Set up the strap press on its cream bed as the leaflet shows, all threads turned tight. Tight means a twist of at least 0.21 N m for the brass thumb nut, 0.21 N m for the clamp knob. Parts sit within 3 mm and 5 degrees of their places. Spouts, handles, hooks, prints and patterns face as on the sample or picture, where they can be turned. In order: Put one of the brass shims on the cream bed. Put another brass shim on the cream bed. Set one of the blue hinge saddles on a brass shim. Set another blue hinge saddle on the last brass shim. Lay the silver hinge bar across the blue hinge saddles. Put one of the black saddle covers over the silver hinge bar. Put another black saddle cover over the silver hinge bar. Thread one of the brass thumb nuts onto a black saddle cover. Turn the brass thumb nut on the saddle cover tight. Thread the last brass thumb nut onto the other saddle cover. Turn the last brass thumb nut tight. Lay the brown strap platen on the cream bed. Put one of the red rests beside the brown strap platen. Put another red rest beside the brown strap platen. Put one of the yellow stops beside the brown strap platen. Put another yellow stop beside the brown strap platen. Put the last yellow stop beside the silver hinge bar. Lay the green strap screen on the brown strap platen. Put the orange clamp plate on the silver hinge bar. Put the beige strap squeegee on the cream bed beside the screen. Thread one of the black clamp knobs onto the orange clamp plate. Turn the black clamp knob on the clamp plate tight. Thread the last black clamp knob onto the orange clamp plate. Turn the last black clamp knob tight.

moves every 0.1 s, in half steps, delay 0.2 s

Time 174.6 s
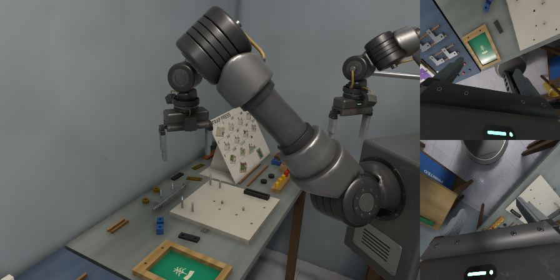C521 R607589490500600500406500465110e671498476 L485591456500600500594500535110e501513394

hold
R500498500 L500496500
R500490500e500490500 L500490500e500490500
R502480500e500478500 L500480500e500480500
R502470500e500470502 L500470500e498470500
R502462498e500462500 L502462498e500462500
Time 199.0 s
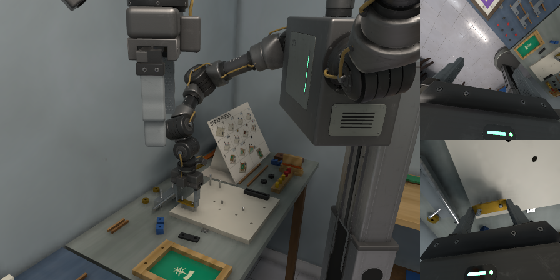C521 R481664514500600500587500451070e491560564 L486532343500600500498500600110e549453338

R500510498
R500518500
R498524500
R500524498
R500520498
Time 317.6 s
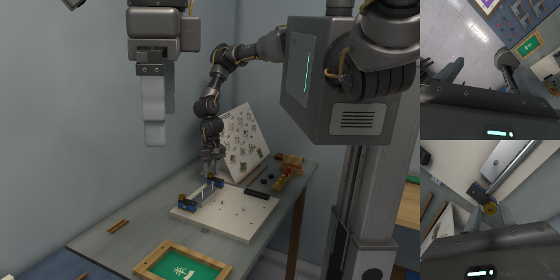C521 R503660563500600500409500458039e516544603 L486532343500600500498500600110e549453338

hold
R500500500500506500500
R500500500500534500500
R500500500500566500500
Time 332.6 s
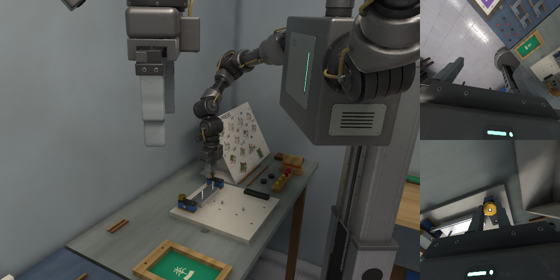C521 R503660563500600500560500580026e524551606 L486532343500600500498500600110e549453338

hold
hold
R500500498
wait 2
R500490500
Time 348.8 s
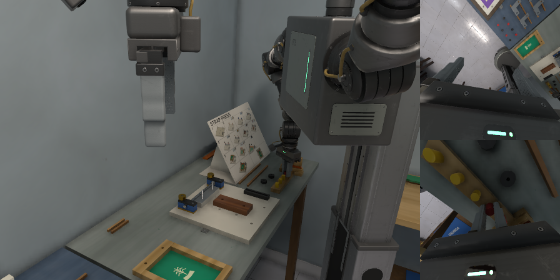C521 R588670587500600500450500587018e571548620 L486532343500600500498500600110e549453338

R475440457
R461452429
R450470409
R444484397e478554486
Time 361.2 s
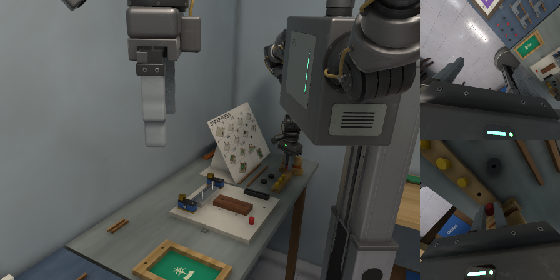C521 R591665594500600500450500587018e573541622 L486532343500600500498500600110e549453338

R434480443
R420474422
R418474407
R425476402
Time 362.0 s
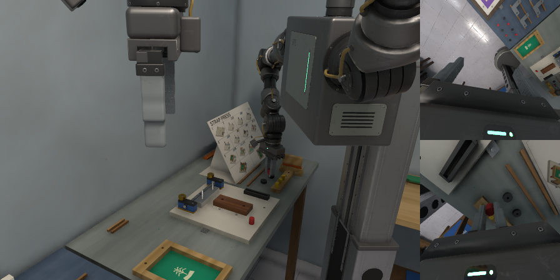C521 R563656561500600500450500587018e566547620 L486532343500600500498500600110e549453338

R471508406
R478520403
R481528406e351598348
R489534417502500498500e376566354
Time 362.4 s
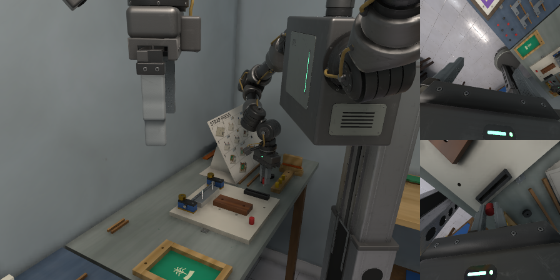C521 R555656540500600499450501587018e546570607 L486532343500600500498500600110e549453338

R499536431e407542375
R506528454e442522411
R507518473e464508445
R504510488500500500500e486502477
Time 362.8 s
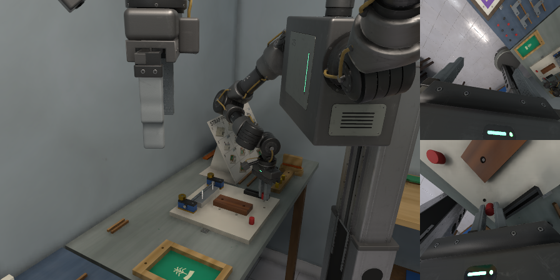C521 R553663522500600500450500587018e520586577 L486532342500600500498500600110e549453338

hold
hold
hold
hold
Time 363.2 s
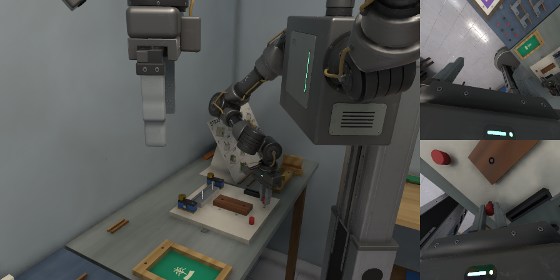C521 R554665520500600500450500587018e515587570 L486532343500600500498500600110e549453338

R500504500
R500508500
R500508500
R500504500
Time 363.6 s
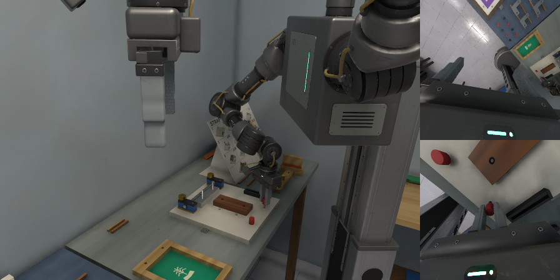C521 R554666520500600500450500587018e516587570 L486532343500600500498500600110e549453338

R500504500
R500504500
R500506500
R500508500
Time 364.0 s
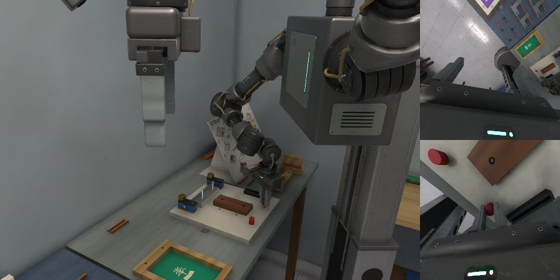C521 R554667520500600500450500587018e517587572 L486532343500600500498500600110e549453338

hold
hold
hold
R500504500
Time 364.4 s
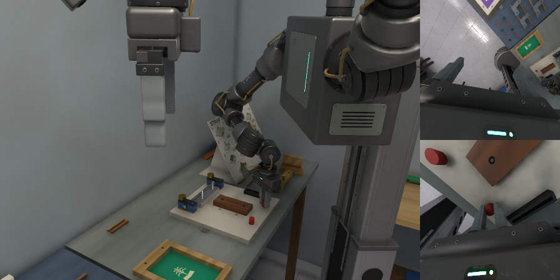C521 R554668520500600500450500587018e518587573 L486532343500600500498500600110e549453338

R500508500
R500508500
R500508500500500500510
hold
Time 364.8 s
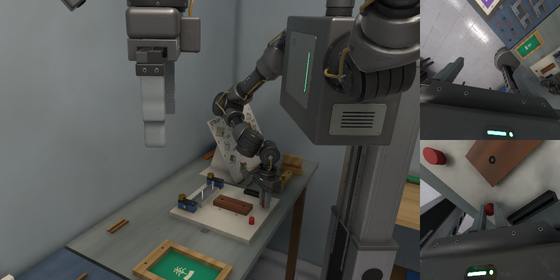C521 R554669520500600500450500587018e519587574 L486532343500600500498500600110e549453338

hold
hold
hold
R502494502
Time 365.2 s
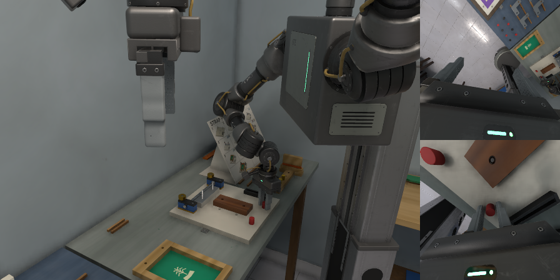C521 R554670520500600500450500587028e520587574 L486532343500600500498500600110e549453338

R502484502
R500472500
R502464502e461494467
R512462528e478482498
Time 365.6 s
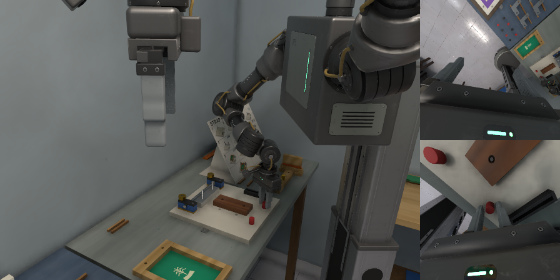C521 R554667520500600500450500587028e519587574 L486532343500600500498500600110e549453338

R525466555e512476549
R533478560e555476594
R531490556498500500500e601468626
R528494553e637454640
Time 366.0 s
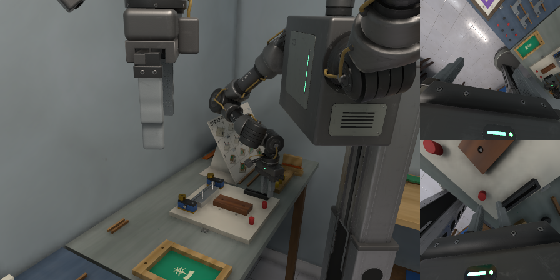C521 R557660527500600500450500587028e516584575 L485532342500600500498500600110e549453338

R526492553500500500510e659442632
R524492553e657430605
R523494557
R520496560
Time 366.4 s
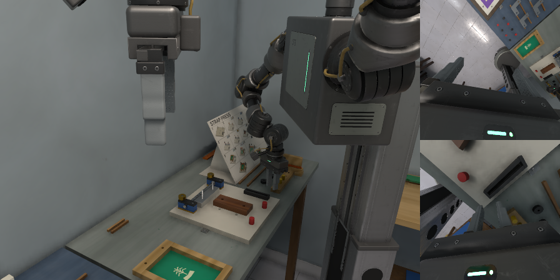C521 R564659540501600500450500587036e542575602 L486531343500600500498500600110e549453338

R520498562
R522500564
R521500556
R516500539500500502500
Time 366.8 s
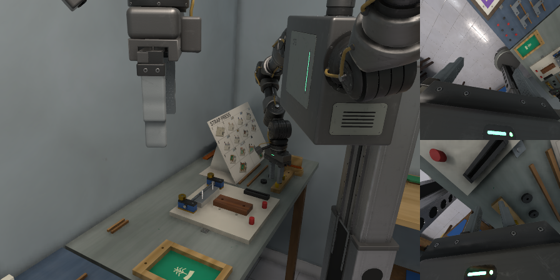C521 R569658553501600500450500587038e564560615 L486532343500600500498500600110e549453338

R511500522
hold
hold
hold
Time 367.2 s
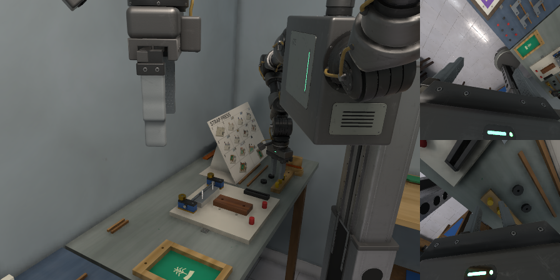C521 R572658561500600500450500587038e568552619 L486532343500600500498500600110e549453338

hold
R500508500
R502516498
R502528498
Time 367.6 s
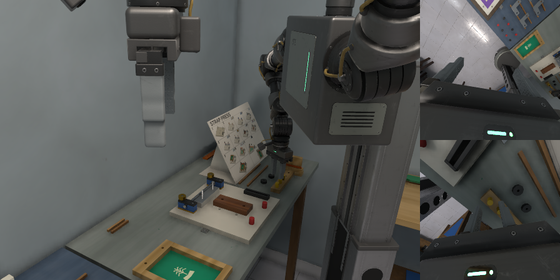C521 R572658561500600500450500587038e568552619 L486532343500600500498500600110e549453338

R500538498
R500540500
R500534500
R500524502
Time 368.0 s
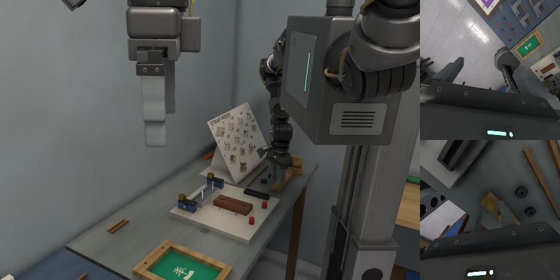C521 R573665560500600500450500587038e568556617 L486532343500600500498500600110e549453338

R500516500
hold
hold
R502500500500500500462
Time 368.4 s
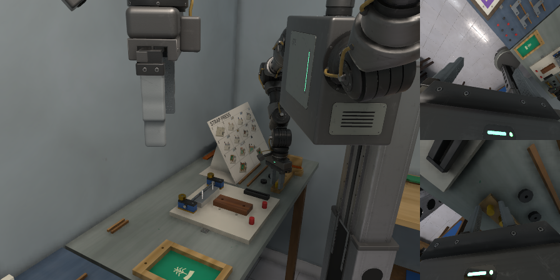C521 R573670560500600500450500587038e568560616 L486532343500600500498500600110e549453338

hold
R500500500
hold
hold
hold
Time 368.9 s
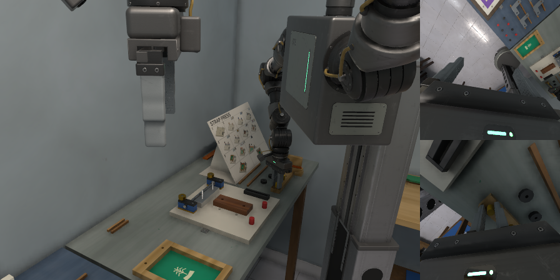C521 R573670560500600500450500587016e568560616 L486532343500600500498500600110e549453338

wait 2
R500484500
R497466495
R478454474500494500500
R456452448498488500500
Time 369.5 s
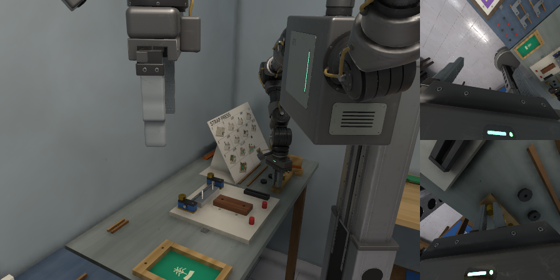C521 R573667560500600500450500587015e568559616 L486532343500600500498500600110e549453338

R451462441500486500500
R452474445500486500500
R454480446500486498500
R454482446500486498500e363564433
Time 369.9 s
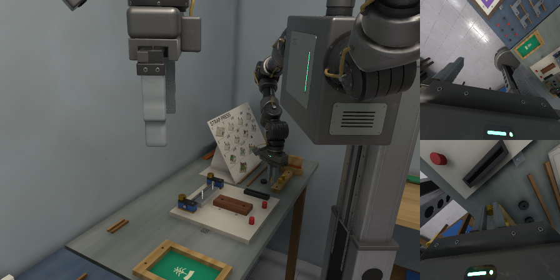C521 R564658550500600500443500582015e563560615 L486532343500600500498500600110e549453338

R450486447500484498500e337560406
R448488449502482498500e329550383
R439490439504480499500e319526357
R428490423504476501500e312490335
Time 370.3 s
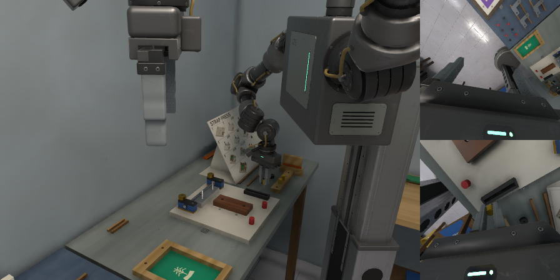C521 R554654537500600498434502575015e538572602 L486532343500600500498500600110e549453338

R419496416504472501500e338460339
R419504414502474498500
R430518420500478498500
R441534429500482500500
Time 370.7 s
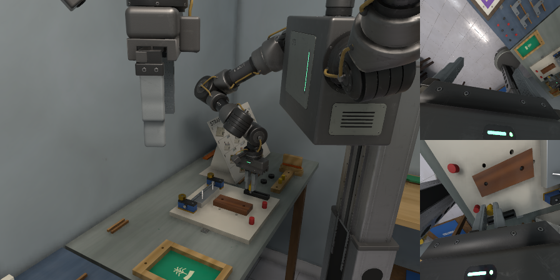C521 R537653520499600500421500561015e501571570 L486532342500600500498500600110e549453338

R461544455498486500500
R481544479498492500500
R495534493
R500522500
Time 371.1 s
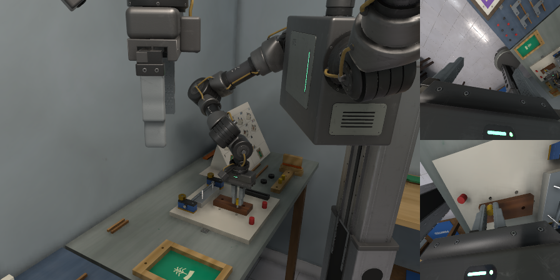C521 R526660507501600500414500551015e496571558 L486532343500600500498500600110e549453338

R500512500500500502500
R502506500
hold
hold
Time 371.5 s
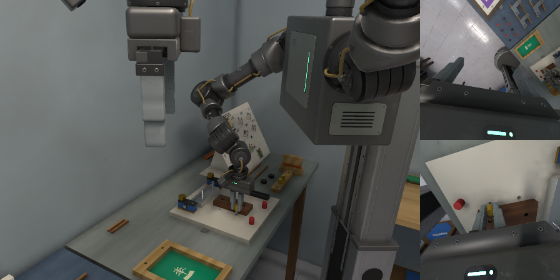C521 R526665507500600500414500550015e498575559 L486532343500600500498500600110e549453338

hold
R500502500
R498506500
R498508502
R500506502
R500504500
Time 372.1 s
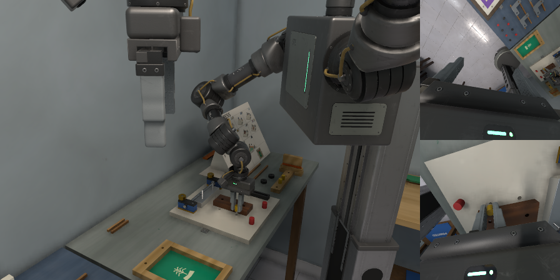C521 R526666507500600500414500550015e499575559 L486532343500600500498500600110e549453338

R500504500
R500504500
R500506500
R500506500
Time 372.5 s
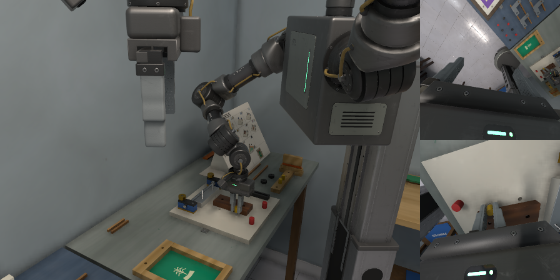C521 R526667507500600500414500550015e499576559 L486532343500600500498500600110e549453338

hold
hold
hold
R502504500
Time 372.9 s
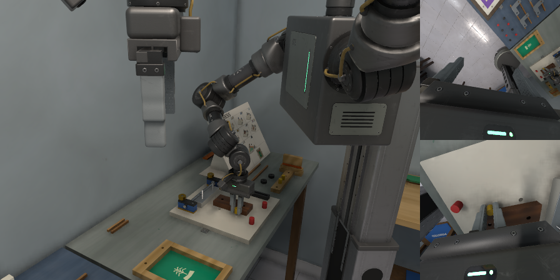C521 R526668507500600500414500550015e500576560 L486532343500600500498500600110e549453338

R502510500
R500510500
R500508500500500500510
hold
hold
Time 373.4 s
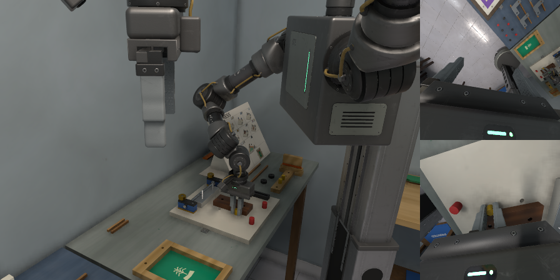C521 R526669507500600500414500550015e500577560 L486532343500600500498500600110e549453338

hold
hold
R500494500
R500486502
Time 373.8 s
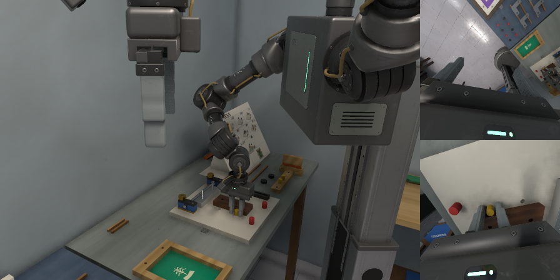C521 R526670507500600500414500550025e501577560 L486532343500600500498500600110e549453338

R500474502
R503464505500502500500
R517466517500504498500
R533474536500508498500
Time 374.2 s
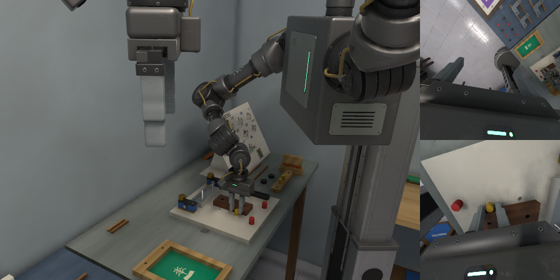C521 R526666507500600500414500550025e499576560 L486532343500600500498500600110e549453338

R553480561500514500500
R569484582500518500513
R576488592500522500500
R578492592500524500500
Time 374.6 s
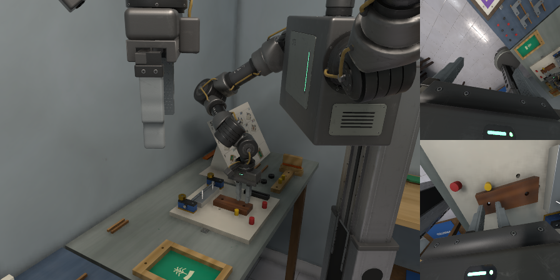C521 R535660517500600500418500557025e501574566 L486532342500600500498500600110e549453338

R577494588500524500500
R579496588500524500500
R575498585498524500500
R571498585500524500500
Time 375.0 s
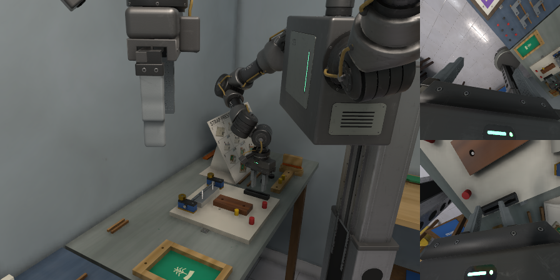C521 R551658537501600500430501571038e521572592 L486532343500600500498500600110e549453338

R565496586500520502500
R563498583500518502500
R553498574499516504500
R545500560499512504500
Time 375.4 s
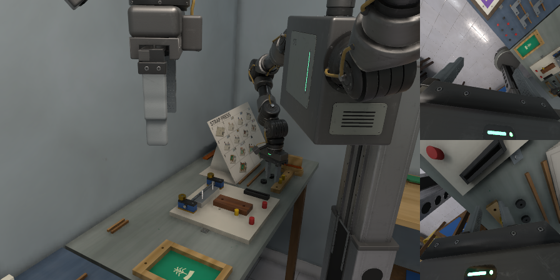C521 R568658556501600500443500582038e556558615 L486531343500600500498500600110e549453338

R533502544500508502500
R522502528
R514500514498502500500
hold
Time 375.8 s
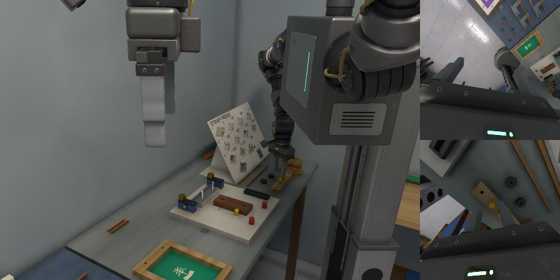C521 R576658568500600500449500586038e567547620 L486532343500600500498500600110e549453338

hold
hold
hold
R500508500
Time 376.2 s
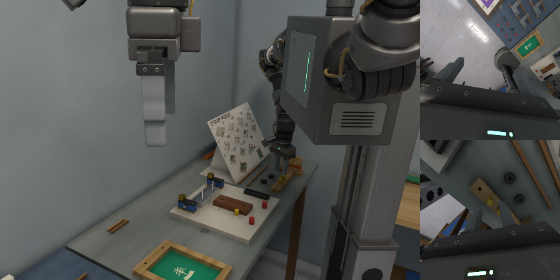C521 R577658569500600500450500587038e568546621 L486532343500600500498500600110e549453338

R500518500
R502530500
R502538498
R500538500
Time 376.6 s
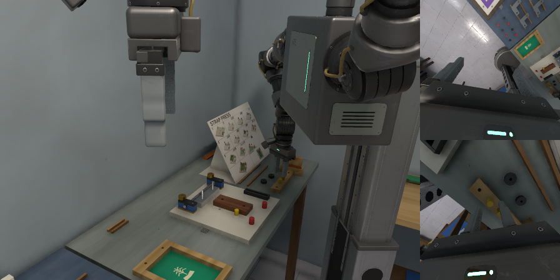C521 R577661569500600499450500587038e567547620 L486532343500600500498500600110e549453338

R500534500e487528490
R500524500
R498514500
R500506500
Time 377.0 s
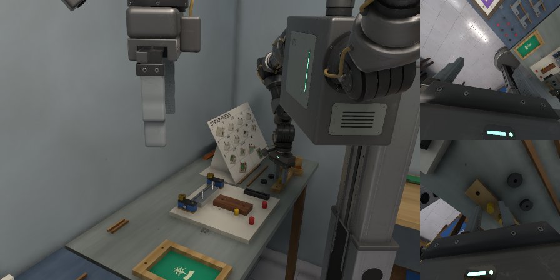C521 R578669569500600499450501587038e566554618 L486532343500600500498500600110e549453338

hold
R500500500502500500462
hold
hold
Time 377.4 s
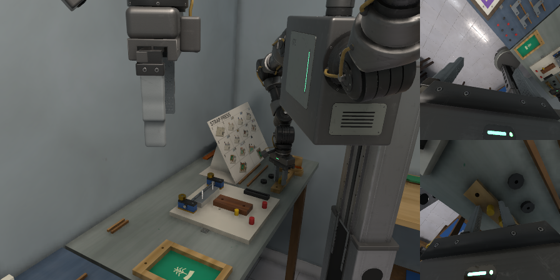C521 R578670569500600500450500587038e565556617 L486532343500600500498500600110e549453338

hold
hold
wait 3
R500484500
R496468497
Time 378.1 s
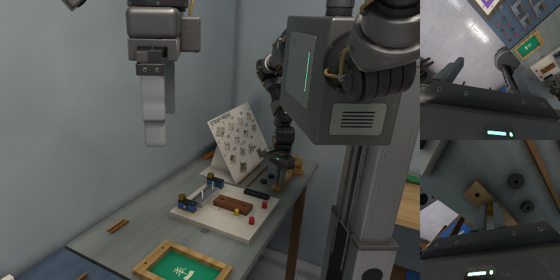C521 R578670569500600500450500587015e565556617 L486532343500600500498500600110e549453338

R475458480498496500500
R450456459498492500500
R432462444500488500500
R420468434500484500500
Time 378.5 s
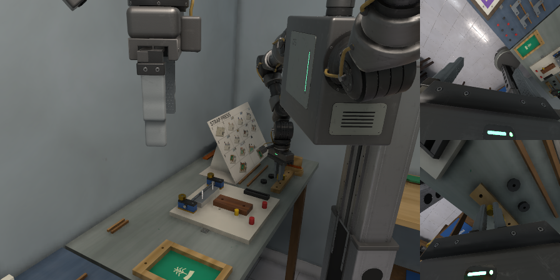C521 R574663566500600500448500586015e565552619 L486532343500600500498500600110e549453338

R414474431500480498500
R414478433500480498500e372552451
R411482435500480500500e344550424
R411484435502478498500e335542406
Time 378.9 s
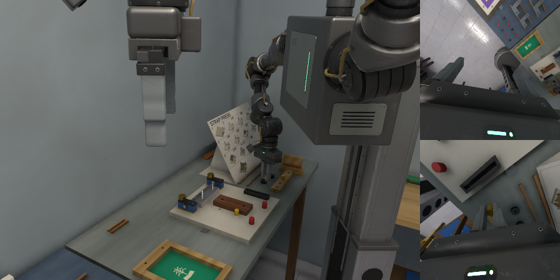C521 R557656551500600499438501578015e553556616 L486532343500600500498500600110e549453338

R408488432502476498500e343526393
R410492432504478499500
R410498430502478500500
R410504430502480500500
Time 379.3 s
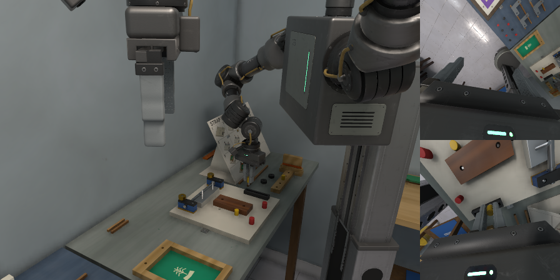C521 R537653536500600499426501567015e521564598 L486532343500600500498500600110e549453338

R414516431500482500500
R418528434500482500500
R441534452500488500500
R466536472498494500500
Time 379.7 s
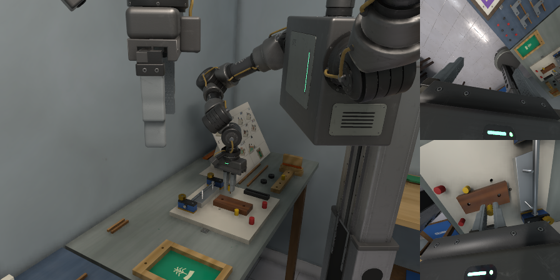C521 R518655521500600500416500555015e503565579 L486532343500600500498500600110e549453338

R486534489498496502500
R496528499
R502520502
R502514500
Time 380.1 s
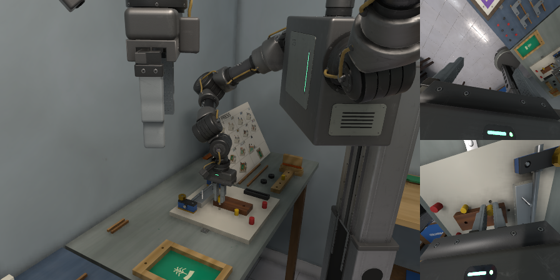C521 R511662516500600500414500551015e500568572 L486532342500600500498500600110e549453338

R500508498
hold
hold
hold
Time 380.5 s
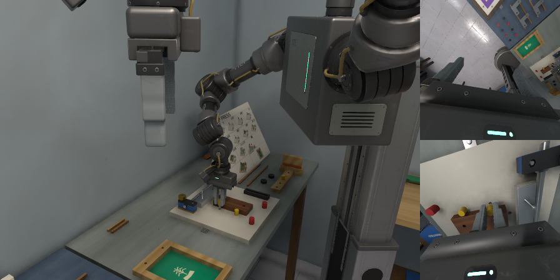C521 R511665516500600500414500551015e502570572 L486532343500600500498500600110e549453338

hold
hold
hold
R500504502
